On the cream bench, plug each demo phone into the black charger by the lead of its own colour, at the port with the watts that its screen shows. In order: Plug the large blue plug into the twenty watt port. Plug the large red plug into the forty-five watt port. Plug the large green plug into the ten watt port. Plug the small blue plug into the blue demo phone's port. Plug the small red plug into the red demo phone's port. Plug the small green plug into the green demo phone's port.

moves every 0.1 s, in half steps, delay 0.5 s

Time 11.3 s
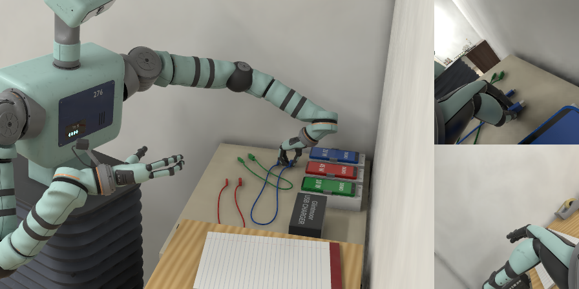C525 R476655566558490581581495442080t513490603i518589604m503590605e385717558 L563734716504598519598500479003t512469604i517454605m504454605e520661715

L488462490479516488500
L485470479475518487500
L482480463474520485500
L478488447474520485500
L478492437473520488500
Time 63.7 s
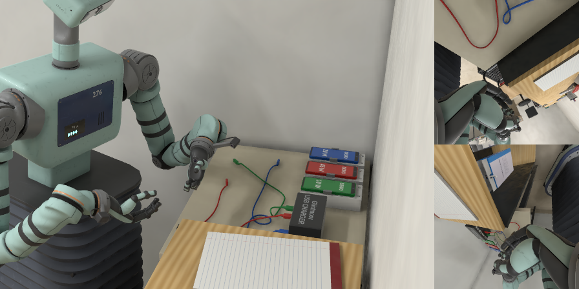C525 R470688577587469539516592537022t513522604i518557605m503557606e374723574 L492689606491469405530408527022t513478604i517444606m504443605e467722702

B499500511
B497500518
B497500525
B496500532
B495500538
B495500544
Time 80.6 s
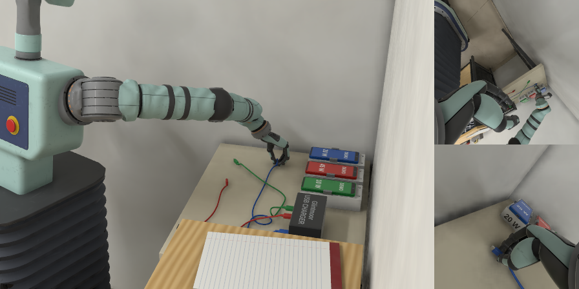C525 R553734719502599511599500485001t513533604i519547605m504547605e504660654 L422689733595469489474408530022t513478604i517444606m504443605e325722710

R497460497512512510500
R501460496517516511500
R502466498521518514500
R501474496522520516500
R501482496522520516500
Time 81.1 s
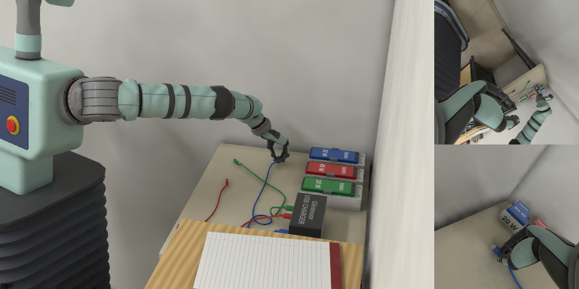C525 R554730719501599513598502483001t513533604i516547605m504546605e505657652 L422689733595469489474408530022t513478604i517444606m504443605e325722710

R503488497524520515500
R504494499524522515500
R504496499524522515500
R504498499524520515500
R504496499524520515500
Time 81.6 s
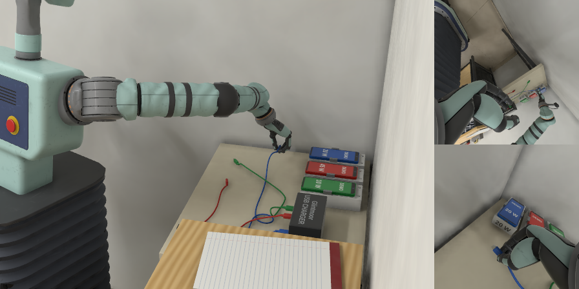C525 R554721719492595531593518469001t513533604i516547605m504546605e508654646 L422689733595469489474408530022t513478604i517444606m504443605e325722710

R503496497524522515500
R503496497524522515500
R502498500524520515500
R502498500524520515500
R502498500524520515500
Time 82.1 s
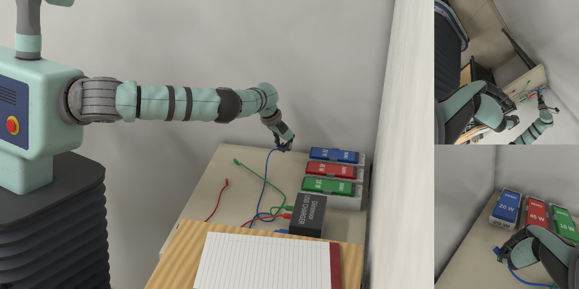C525 R555721720487584553581540457001t513534604i516548605m504546605e509657641 L422689733595469489474408530022t513478604i517444606m504443605e325722710

R502498500522520516500
R502498498522522516500
R502496500524522515500
R502496500524520515500
R502498500524520515500
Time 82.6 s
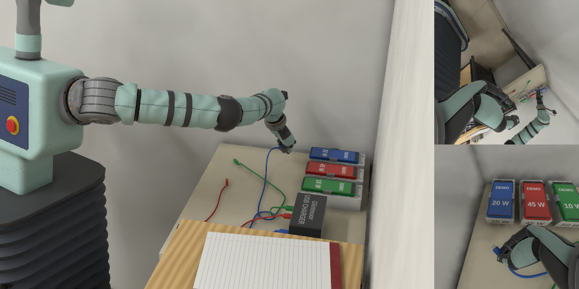C525 R557720721488567573564561454001t513534604i516548605m504546605e509661636 L422689733595470489474408530022t513478604i517444606m504443605e325722710

R502498500524520515500
R500498502524520515500
R500498502524522515500
R500498500524522515500
R500498500524520515500e492530490
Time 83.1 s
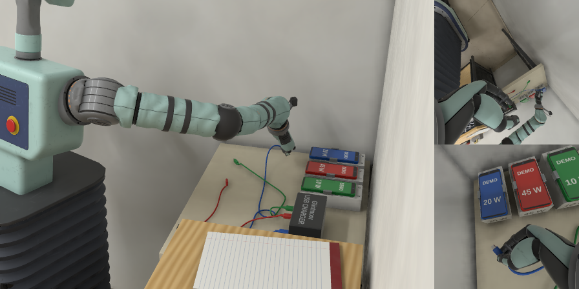C525 R558720721495549587544579458001t513534604i516548605m504546605e509665632 L422689733595469489474408530022t513478604i517444606m504443605e325722710

R500498502524520515500
R500498502524522515500
R500496502523522513500
R500498502523520513500
R500500502522520516500
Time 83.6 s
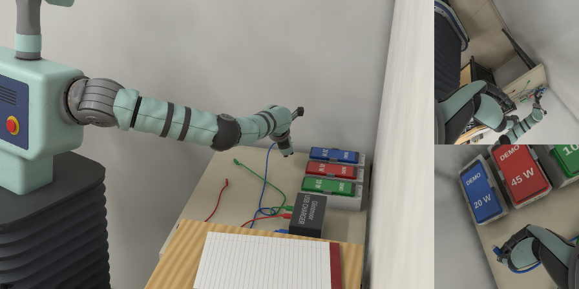C525 R560720722508528596523593471001t513534604i516548605m504546605e507672628 L422689733595470489474408530022t513478604i517444606m504443605e325722710

R504504501519518514500
R510510500517514511500
R516516499514512507500
R521520493509508504500
R523520493
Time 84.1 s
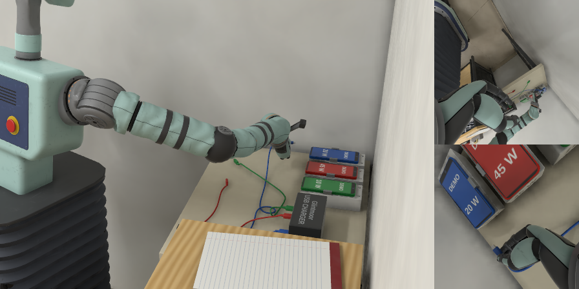C525 R561720723524510597505599489001t513534604i516548605m504546605e505678626 L422689733595470489474408530022t513478604i517444606m504443605e325722710

R521516493
R515508495
hold
R500496500
hold
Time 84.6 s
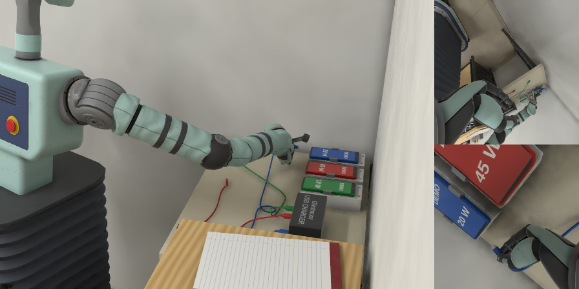C525 R566724722534500594495600501001t513534604i516548605m504546605e502683630 L422689733595470489474408530022t513478604i517444606m504443605e325722710

R498496498
hold
hold
R501494496495500495500
R507494494492500490500
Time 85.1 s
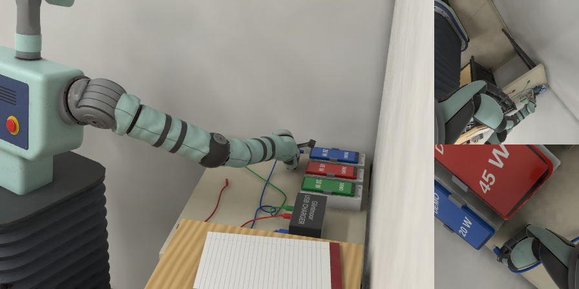C525 R570726722534500594496600501001t513534604i516548605m504546605e502683633 L422689733595469489474408530022t513478604i517444606m504443605e325722710

R508494492491498488500
R507494492491498488500
R505492495
R503494497
R502496500
R504494499
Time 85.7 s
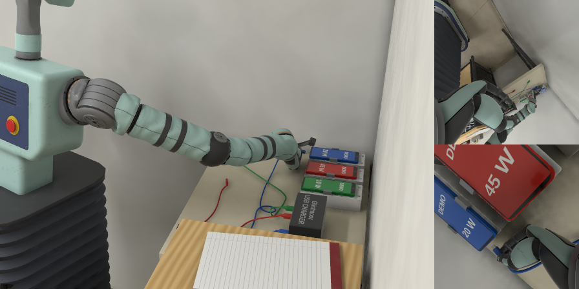C525 R571726721533503594503600495001t513534604i516548605m504546605e502682633 L422689733595469489474408530022t513478604i517444606m504443605e325722710

R505494497
hold
R505494497
R507494496
R509494494
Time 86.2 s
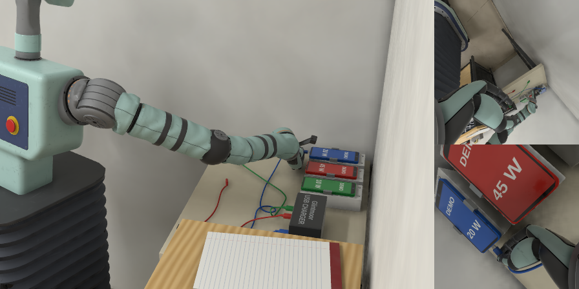C525 R573726721533504594505600494001t513534604i516548605m504546605e503681634 L422689733595469489474408530022t513478604i517444606m504443605e325722710

R509494494
R509494496
hold
hold
R509496496t504522489i501483492
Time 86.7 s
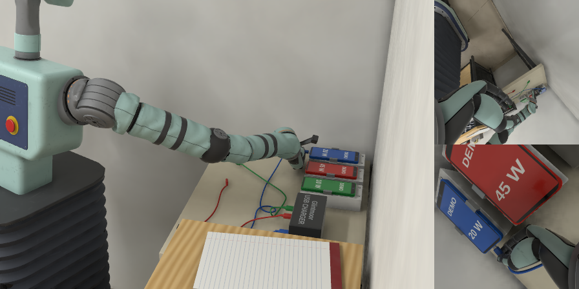C525 R573726720533504594505600494001t512534604i516548605m504546605e502681635 L422689733595469489474408530022t513478604i517444606m504443605e325722710

R511496495t504523489i501482492m500492496
R513494495m500491496
R515494493t505524489
R511494494
Rt505524488
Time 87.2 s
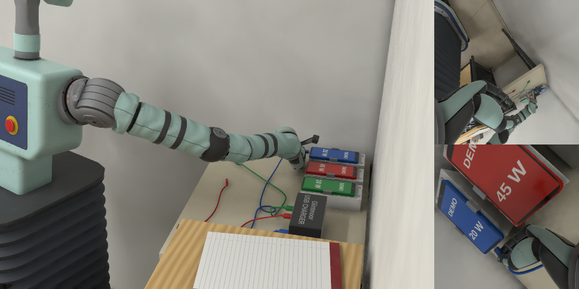C525 R574726720533504594504600494001t511534604i516548605m504547605e502681636 L422689733595469489474408530022t513478604i517444606m504443605e325722710

hold
hold
R503494495
R499494496
R499494496500500498500
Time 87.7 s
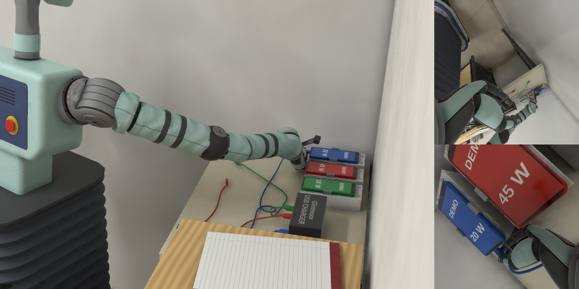C525 R575726720533504594504600494001t511534604i517548605m503547605e502681637 L422689733595469489474408530022t513478604i517444606m504443605e325722710

hold
hold
R498494498
R496494499
R496494499
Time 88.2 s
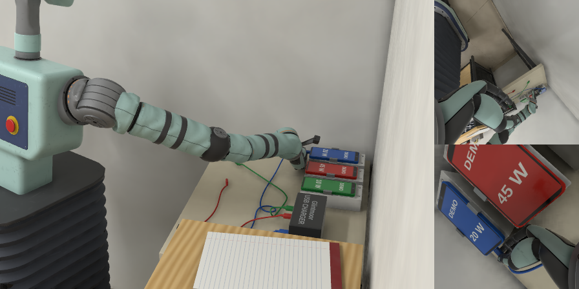C525 R574726720533504594505600494001t512534604i517548605m503547605e503681636 L422689733595469489474408530022t513478604i517444606m504443605e325722710

hold
hold
Rt501518492i500486494m501494497
R498494498t500506498i500495498m500498499
Rt500499500i499500500m500501500
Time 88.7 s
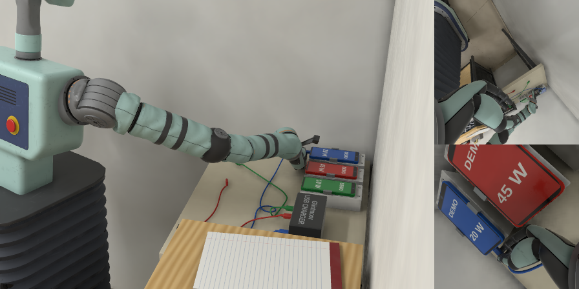C525 R574726720533504594505600494001t513534604i517548606m503547605e503681635 L422689733595470489474408530022t513478604i517444606m504443605e325722710

Rt500499500i499501500
R498494498t500498500i499502500m500502500
Rt500498500i500502500m500502500
R496494493t500494500i500505500m500506500
R493492485498500500500t500489500i500510499m500511500
R489488478494500501500t500488500i500510499m500511500
R487480476490500502500i500506500
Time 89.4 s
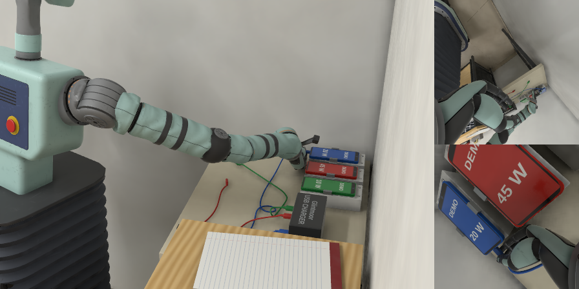C525 R574726720533504594505600494005t512532604i517550606m503548605e503681635 L422689733595469489474408530022t513478604i517444606m504443605e325722710

R487470478482500504500
R486464483475500507500
R484460491469498509500
R483458498467498507500
R482456502465500508500
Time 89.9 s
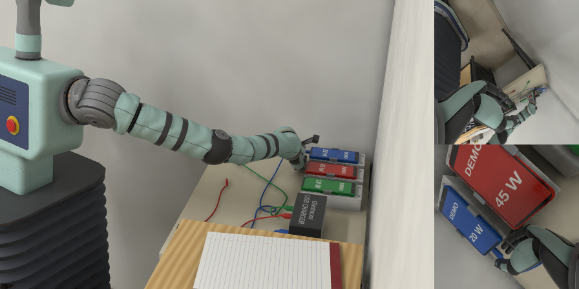C525 R573724717533507594505599491027t512521604i517560605m503560605e505679628 L422689733595469489474408530022t513478604i517444606m504443605e325722710

R480458504465500510500
R481458506465500510500
R481458506465500508500
R481462506467500507500
R483468508473500508500
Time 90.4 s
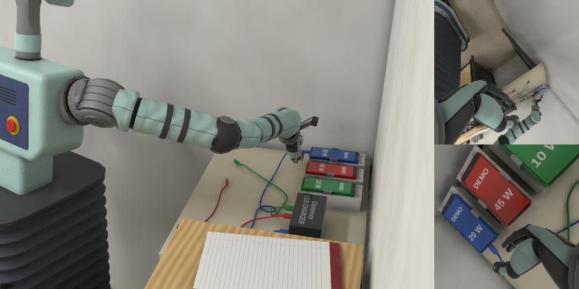C525 R569716713532533589499594466031t512518604i517561606m503562605e509665628 L422689733595469489474408530022t513478604i517444606m504443605e325722710

R487474507481500506500
R490482502486500503500
R494490499
hold
hold
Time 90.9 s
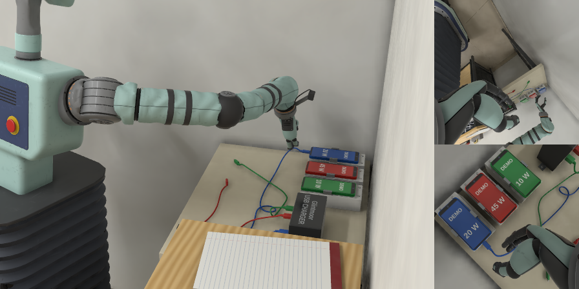C525 R565708714529561574493579439031t512518604i517561606m503562605e509654639 L422689733595469489474408530022t513478604i517444606m504443605e325722710

R493492497498496498500t500502501i501496500m500497500
R487490495495492497500t501502500i500497499m500499500
R481486488495486495500t501511498i500491498m500496499
R476480483492480493500t500501500i500499500m500499500
R469474480488474492500t501509498i500494499m500497499
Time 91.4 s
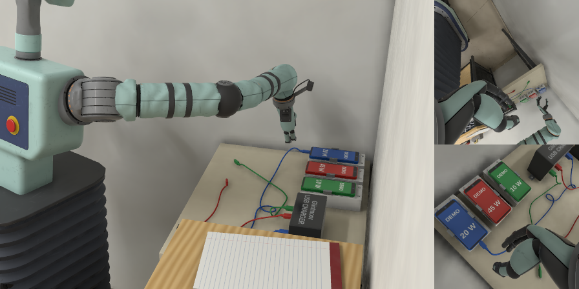C525 R564705715528567569491573432031t512518604i517561606m503562605e509652643 L422689733595469489474408530022t513478604i517444606m504443605e325722710

R465472479486470491500t500498501i500502501m500499501
R465470479486468491500t500505499i500497499m500498499
R463470479486468491500t499496501i500503500m500499500
R462472477486470491500i500502500m500499500
R462472477486470491500t500496501i500503501
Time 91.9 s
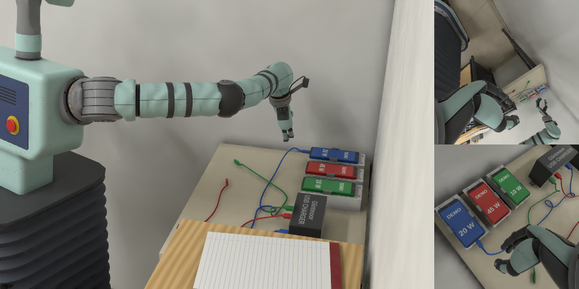C525 R559702712522570568503569428021t513524604i518555605m503559605e511648636 L422689733595469489474408530022t513478604i517444606m504443605e325722710

R462470477486468491500
R462470477486468491500
R465474479485468489500
R463480479484468491500
R463488479484470491500
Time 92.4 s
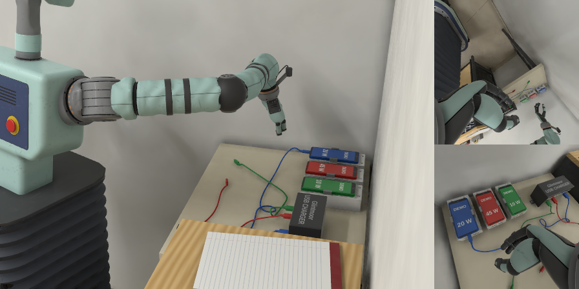C525 R550696706510577563531558425020t512523604i518556605m503557605e511640626 L422689733595469489474408530022t513478604i517444606m504443605e325722710

R463498479486470491500
R463512479486468491500
R462522477486468491500
R462526477486470491500
R462528477486470491500
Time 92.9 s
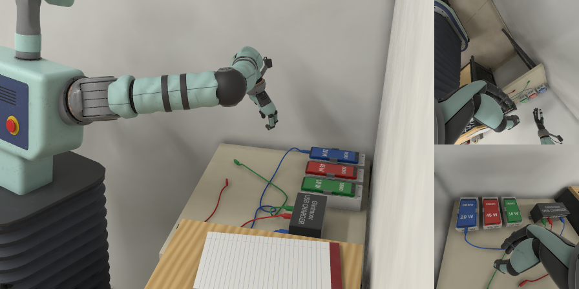C525 R540690699501585553559543431022t513522605i518557605m503557605e510634619 L422689733595469489474408530022t513478604i517444606m504443605e325722710

R463530479486468491500
R463530479485468489500
R463528479485470489500
R461528480486470491500
R461530480486470491500
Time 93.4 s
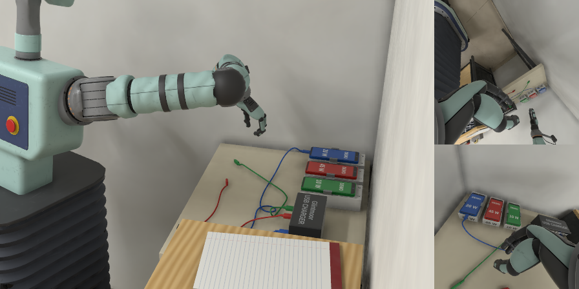C525 R529697692495592540582526450022t513522605i518557605m503557605e510634614 L422689733595469489474408530022t513478604i517444606m504443605e325722710

R463532479486470491500
R470538484486470491500
R475542489488470490500
R483542496490474492500
R488540501490480494500e504494536
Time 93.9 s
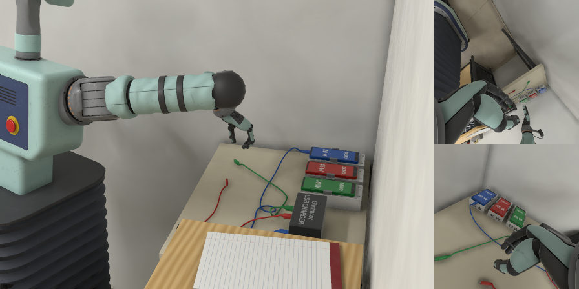C525 R520705687495596526595513471022t513522605i518557605m503557605e510635612 L422689733595469489474408530022t513478604i517444606m504443605e325722710

R494530501493486495500e500472549
R498518502495492497500e500470539
R498506500498496498500e499488523
Re499500506
hold
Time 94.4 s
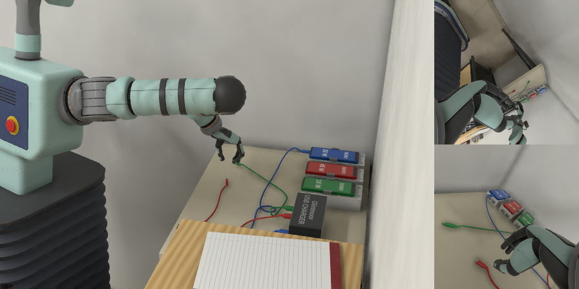C525 R514717683498599514600502497022t513522605i518557605m503556605e511638617 L422689733595470489474408530022t513478604i517444606m504443605e325722710

hold
R498498498
hold
R498500500
R500508500e500494518
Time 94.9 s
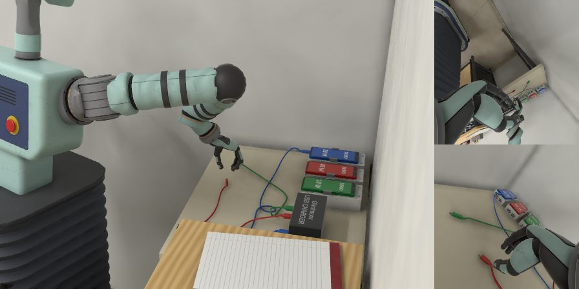C525 R513721684500599511600500503022t513522605i518557605m503556605e510634621 L422689733595469489474408530022t513478604i517444606m504443605e325721709

R500520500e499490533
R498534502500498500500e498488547
R498544502e495490562
R498540500e494494559
R498528500e493498551
